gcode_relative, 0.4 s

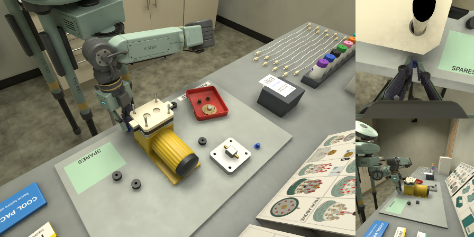R 487 -197 46, 17 -1 -98, -4 -100 0, 10. Base. Camera 879 -473 574, -38 56 -74, 81 58 2

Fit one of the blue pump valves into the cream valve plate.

G91 G1 X-11.9 Y0.6 Z32.6 A0.0 B0.0 C0.0 S5.8
